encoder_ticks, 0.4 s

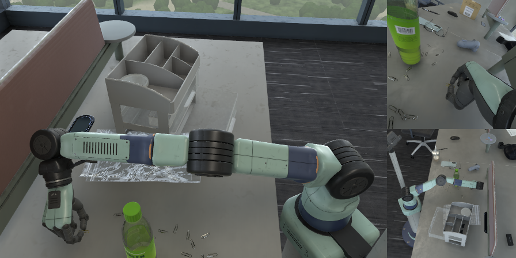R joints -75 70 -41 30 77 102 -84, 185 657 45, -17 -24 -96, -85 53 2, 0, tips 18 36 106, 19 54 108, 7 44 69, -10 41 61, -21 40 55. Camera -328 595 776, 68 -32 -66, -43 -90 0
1192,2843,1579,2394,2923,3213,1096,0,18,36,106,19,54,108,7,44,69,-10,41,61,-21,40,55

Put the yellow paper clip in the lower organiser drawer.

1114,2734,1534,2642,2930,3106,896,0,18,37,105,19,53,107,7,44,68,-10,40,61,-21,40,55
